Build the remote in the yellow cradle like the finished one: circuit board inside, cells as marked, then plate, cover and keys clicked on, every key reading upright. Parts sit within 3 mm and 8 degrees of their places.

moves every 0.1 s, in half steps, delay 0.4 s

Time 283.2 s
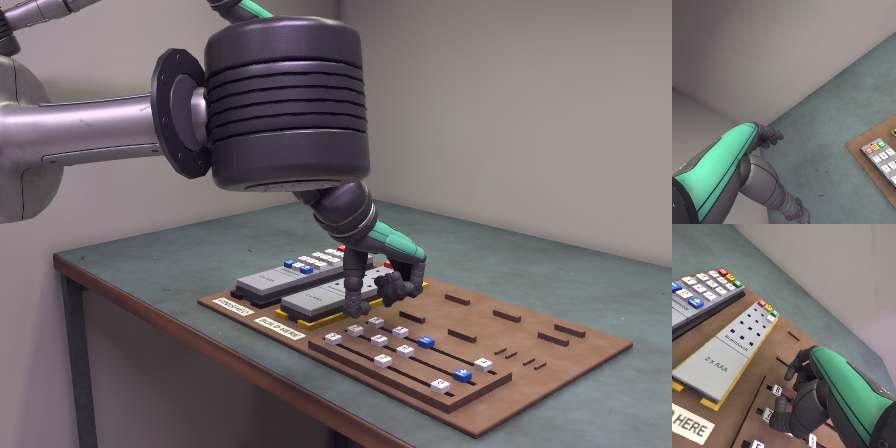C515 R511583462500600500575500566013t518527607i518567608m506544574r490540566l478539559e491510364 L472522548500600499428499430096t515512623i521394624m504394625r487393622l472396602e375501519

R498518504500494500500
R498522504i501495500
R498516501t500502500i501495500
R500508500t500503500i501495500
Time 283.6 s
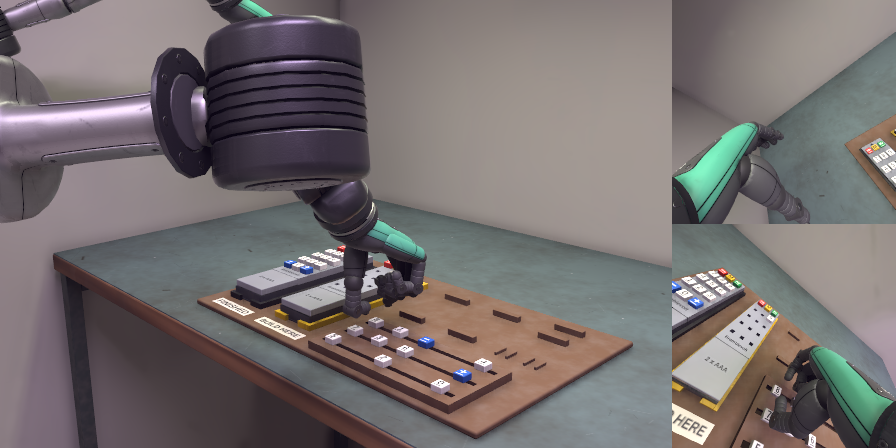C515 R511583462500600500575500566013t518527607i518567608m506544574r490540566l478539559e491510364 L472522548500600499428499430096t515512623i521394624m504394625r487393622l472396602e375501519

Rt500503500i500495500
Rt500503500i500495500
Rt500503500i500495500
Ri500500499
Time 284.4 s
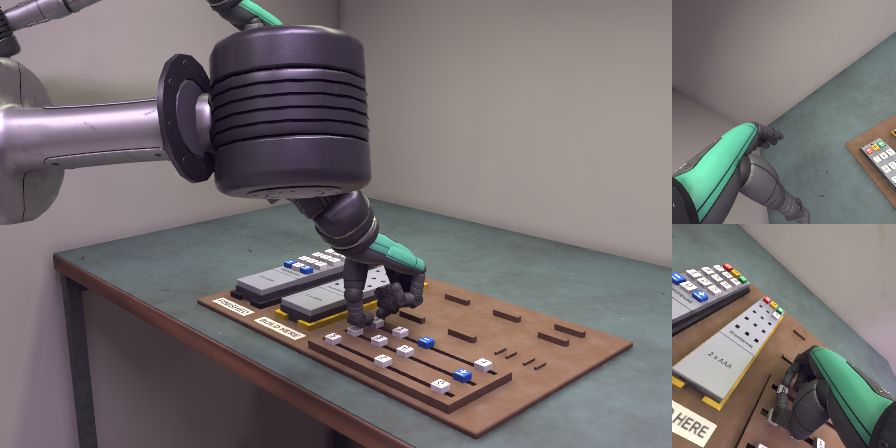C515 R511586463500600500573500568003t517533607i518557609m506544574r490540566l478539559e491511365 L472522548500600499428499430096t515512623i521394624m504394625r487393622l472396602e375501519

R501462507t500504498m500500497r500500497l501501498
R502460519m500500497l501501498
R507468551m500500497r500500497l500500498e503480549
R513480581m500500497r500500497l500500498
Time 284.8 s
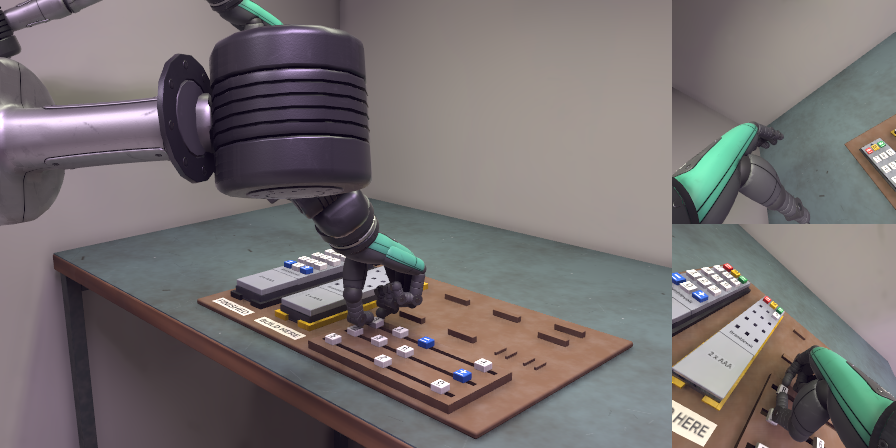C515 R511585463500600500573500568003t518533607i518558608m506544571r490540563l479539557e491511364 L472522548500600499428499430096t515512623i521394624m504394625r487393622l472396602e375501519

R514492598499502498500
R515498603m500500497r500501498l500501498
R514498601
R514502596503502500500e482508596
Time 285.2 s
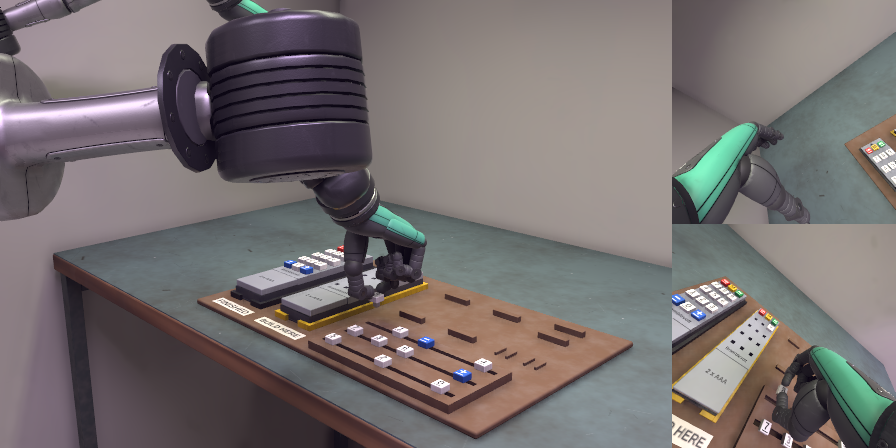C515 R512578470500600500573500568003t518533607i519557609m506544568r490540560l479540554e491507373 L472522548500600499428499430096t515512623i521394624m504394625r487393622l472396602e375501519

R510508577m500501499r500502499
R507514551
R503514523
hold
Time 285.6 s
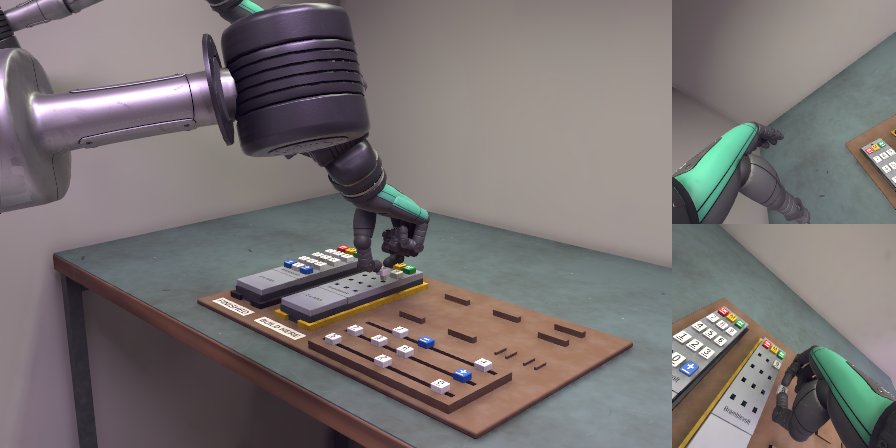C515 R515577491500600499574501568003t518533607i519557609m506544565r490541558l478541552e489509394 L472522548500600499428499430096t515512623i521394624m504394625r487393622l472396602e375501519

hold
R502498499
hold
hold
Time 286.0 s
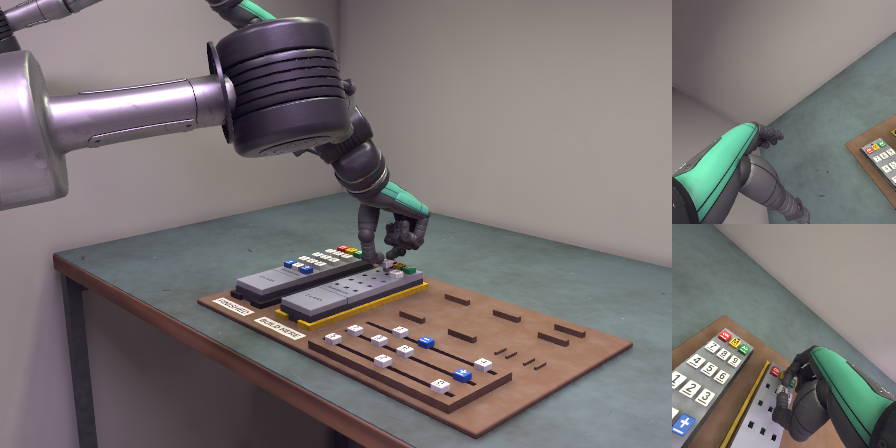C515 R517580500500600500574500567003t518533607i519557609m506545564r490543557l478541552e488511401 L472522548500600499428499430096t515512623i521394624m504394625r487393622l472396602e375501519

R500500500
R500502500
R500506500
R500508500
hold
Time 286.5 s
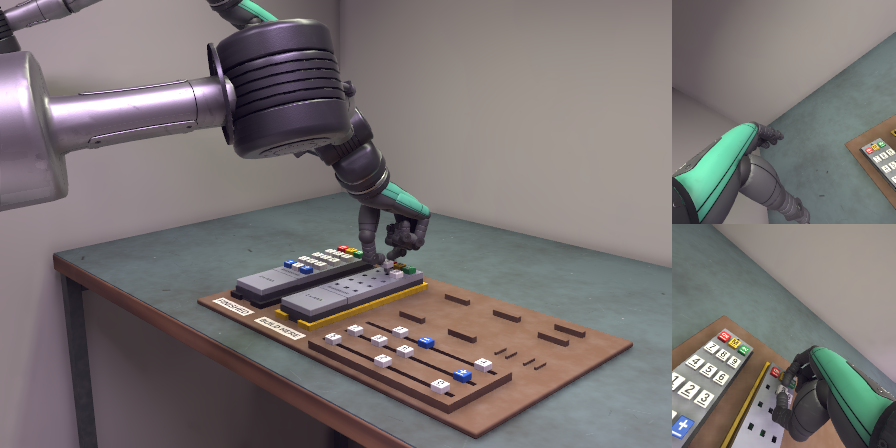C515 R517580500500600500574500567003t518533607i519557609m506545564r490543557l478541552e488511401 L472522548500600499428499430096t515512623i521394624m504394625r487393622l472396602e375501519

hold
hold
R500502500t500502499i500497499
R500504500t500500499i500499500
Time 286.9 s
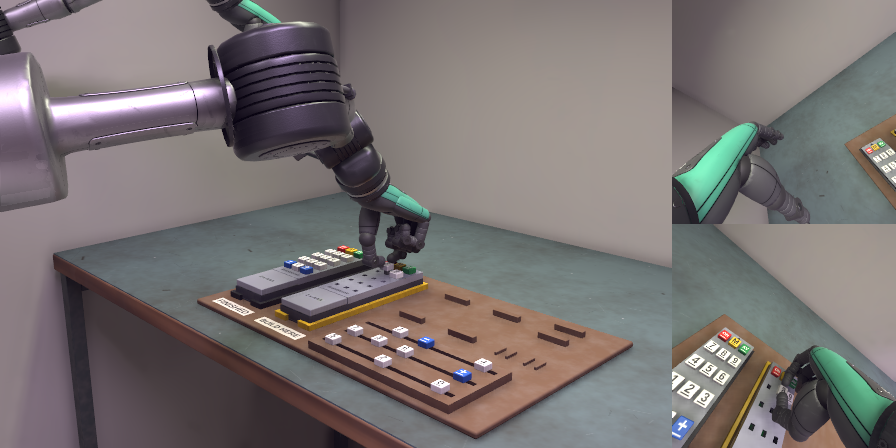C515 R517581500500600500574500567003t518533607i519557609m506545564r490543557l478541552e488511401 L472522548500600499428499430096t515512623i521394624m504394625r487393622l472396602e375501519

Rt500499500i500501500
Rt500498500i500502500
R498498497t500497500i500503499
R495494494t500496500i499507499m500499504r500499502l500499502
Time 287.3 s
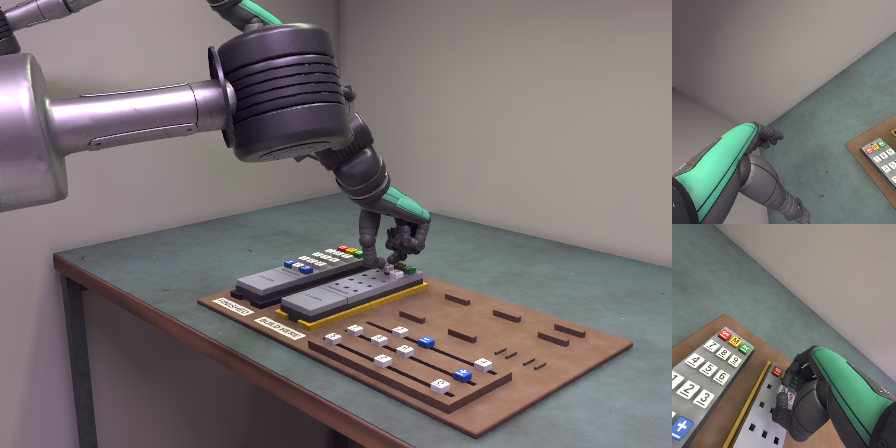C515 R517581500500600501574500567003t518533607i518557609m506545564r490543557l478541552e488512401 L472522548500600499428499430096t515512623i521394624m504394625r487393622l472396602e375501519

R490494485t500499500i499505499m500499507l500499504
R488500479m500499507r500497504l500499503
R492512483m500500506r500497504
R497524492r500498504l500500502
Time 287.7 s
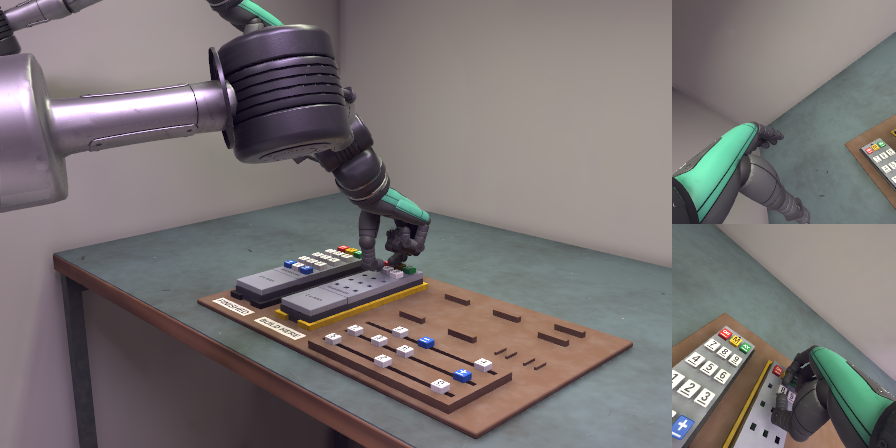C515 R517581500500600500574500567008t518530607i518561608m506544565r490542558l478541552e488511401 L472522548500600499428499430096t515512623i521394624m504394625r487393622l472396602e375501519

R499534498r500500502
R498542497m500500501r500500502
R495540497r500500502l501500502
R493538495494500502500i499501505r500500502
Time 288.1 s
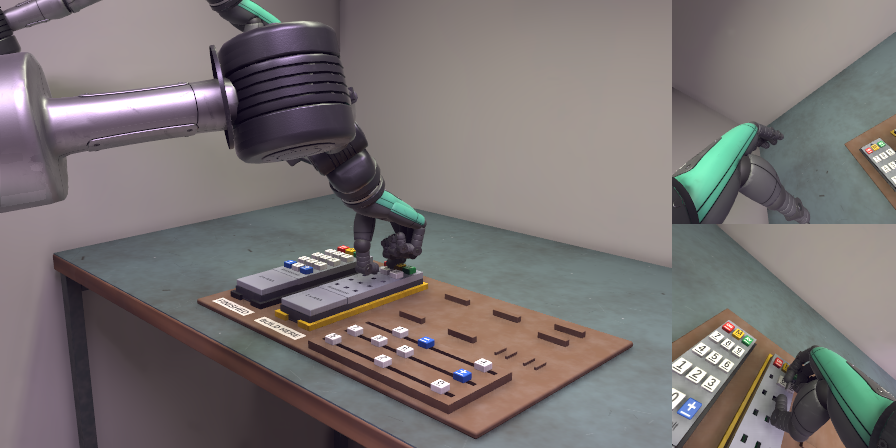C515 R515582497500600501574499567009t518530607i518564606m506543573r490539562l478539556e489511398 L472522548500600499428499430096t515512623i521394624m504394625r487393622l472396602e375501519

R493536495i499502507r500501501
Rr500501501l500500501
R493532495t500497499i498506508e498502507
R493512495i498508509m500500501e498494504
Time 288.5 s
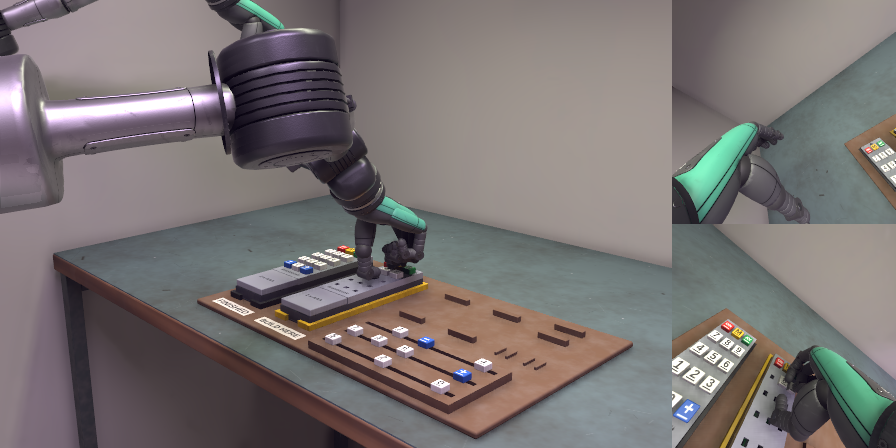C515 R516583497502600503575497567008t518530607i518563603m506543573r490539565l479539558e489513398 L472522547500600499428499430096t515512623i521394624m504394625r487393622l472396602e375501519

R494492492t500497500i498509509e500488497
R493486478i498508507e505488481
R491486459e509484460
R485490430i499504502e513484436
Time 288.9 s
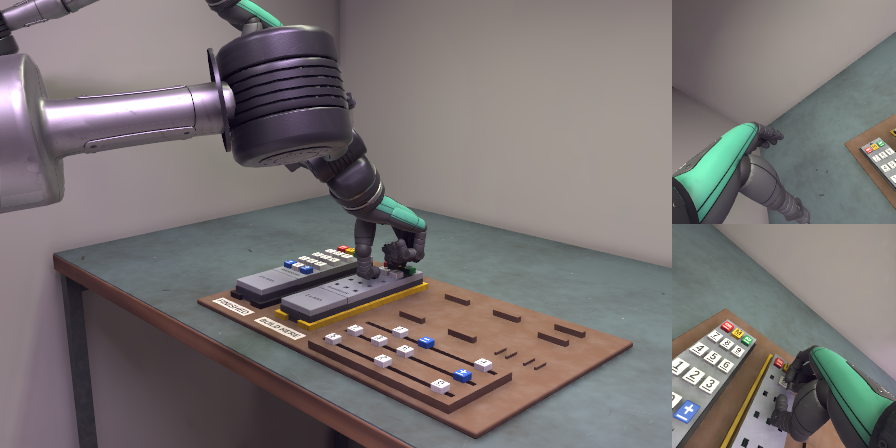C515 R515583497501600502575497567010t518528606i518564606m507543574r490540566l479539559e489511398 L472522548500600499428499430096t515512623i521394624m504394625r487393622l472396602e375501519

R479494409i500499498e514490415
R475498397i501496496e510492400
R474500396i501495496e503494398
R475500397i501497497
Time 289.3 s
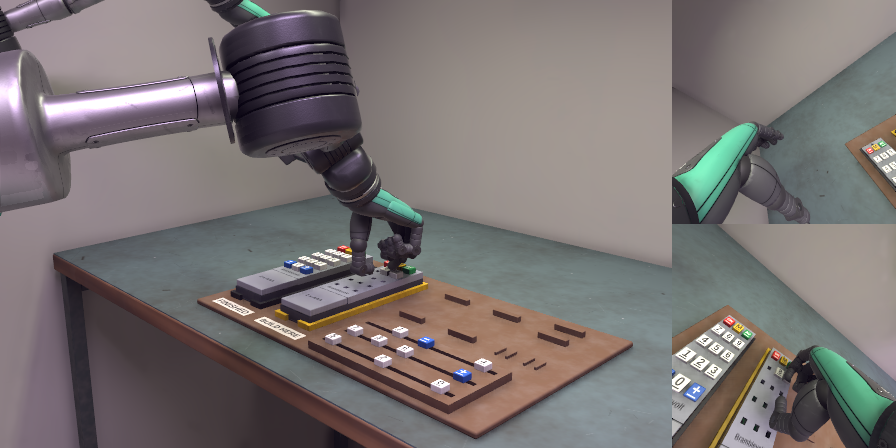C515 R513580489500600500574499567016t518527607i516572613m506543574r490540566l479539559e490508390 L472522548500600499428499430096t515512623i521394624m504394625r487393622l472396602e375501519

R476500402
R481510421
R488516446
R495514474
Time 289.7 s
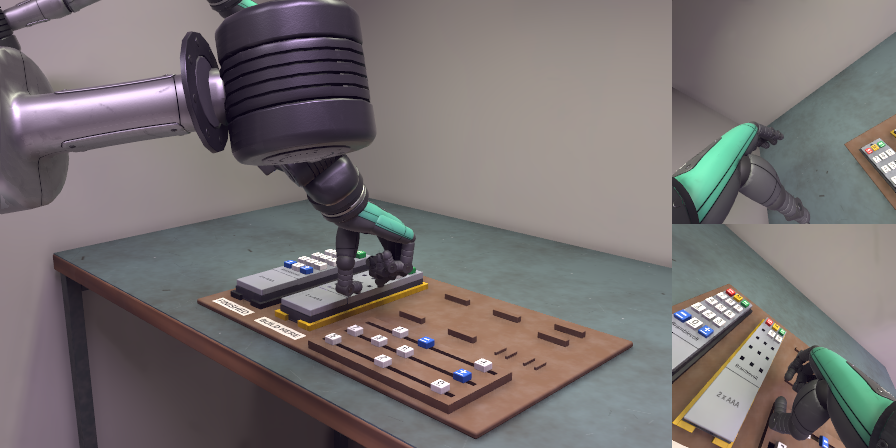C515 R508580468501600501574499567014t518527607i517567608m506543574r490540566l479539559e491507369 L472522548500600499428499430096t515512623i521394624m504394625r487393622l472396602e374500519

hold
hold
hold
R498510504500502500500t500502500i500497500
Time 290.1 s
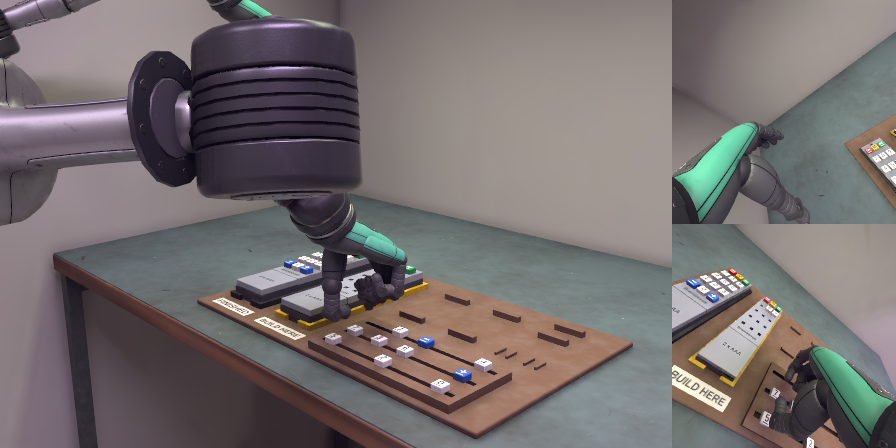C515 R505582456500600500574500567013t518527607i517567608m506543574r490540566l479539559e489510357 L472522548500600499428499430096t515512623i521394624m504394625r487393622l472396602e374500519

R495522507t500504500i500495500
R497524505500502500500
R500516503t500503500i501495500
R500508500t500502500i501495500
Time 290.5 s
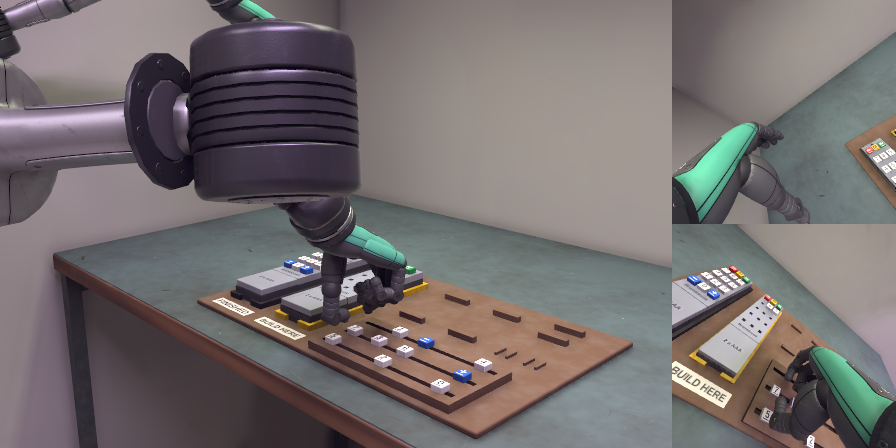C515 R505583457500600500575500567013t518527607i517566608m506543574r490540566l479539559e490510358 L472522548500600499428499430096t515512623i521394624m504394625r487393622l472396602e374500519

Rt500502500i501495500
Rt500503500i500495500
Rt500503500i500495500
Rt500504500i500500499
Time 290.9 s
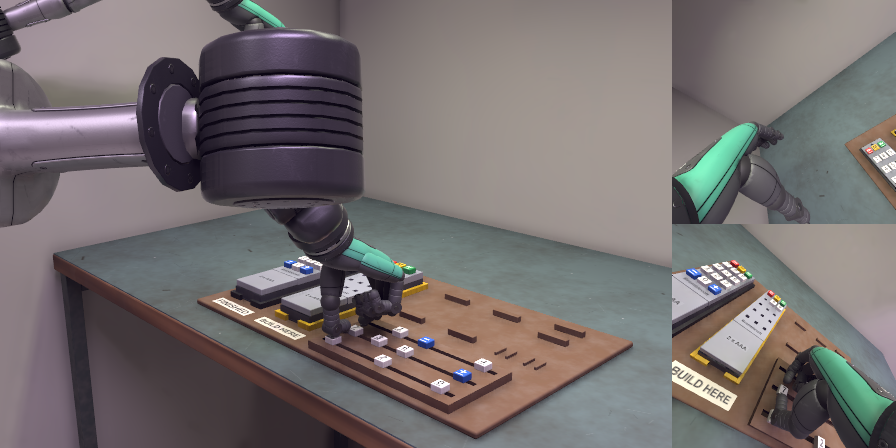C515 R504587457500600500575500566005t518531607i518560608m507543574r490540566l479539559e490512359 L472522548500600499428499430096t515512623i521394624m504394625r487393622l472396602e374500519

Rt500501498i500498498m500500499
R499500498t501503497i501496497m500500497r500500497l500500498
R500488500
R500474500i501495498m500500497l501500497
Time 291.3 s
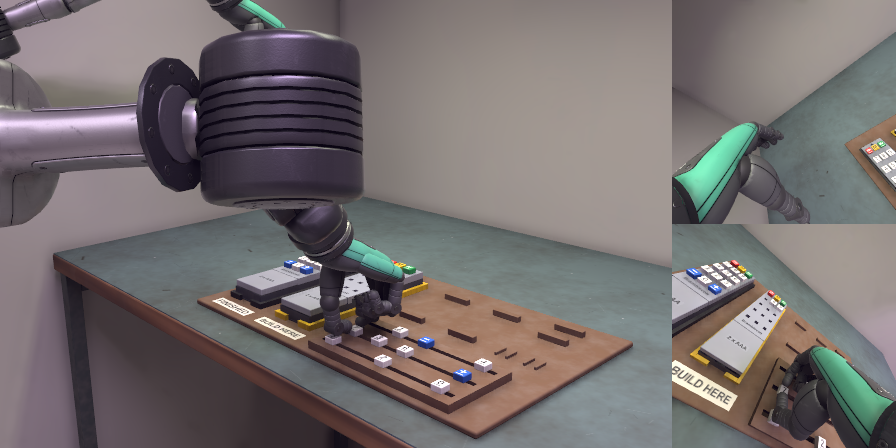C515 R504586457500600500575500566002t517533607i518558609m507543574r490540566l479539559e490512359 L472522548500600499428499430096t515512623i521394624m504394625r487393622l472396602e374500519

R501462507m500500497r500500497
R502460519m500500497l501501498e501480514
R510466548m500500497r500500497l500500498e506474549
R515478577m500500497r500500497l500500498
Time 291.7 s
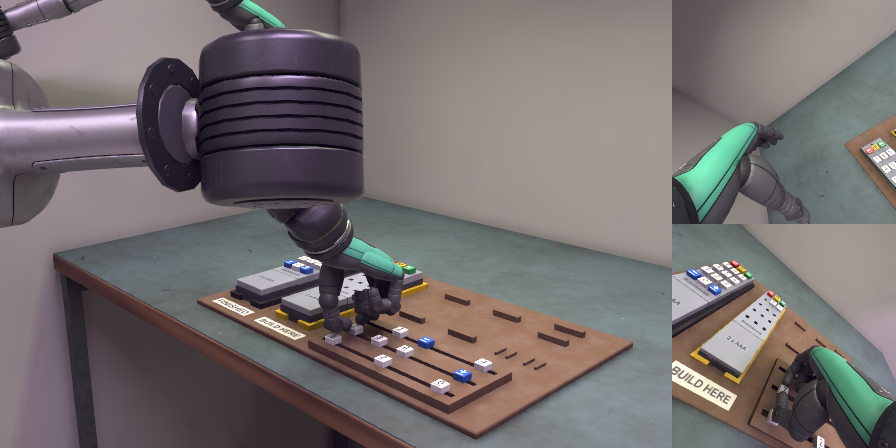C515 R504584457500600500575500566002t518533606i518558608m507543571r490540563l479539557e490511359 L472522548500600499428499430096t515512623i521394624m504394625r487393622l472396602e374500519

R518486598500498500500
R517498599m500500497r499501498l500501498
R518500600
R520500599e489500598
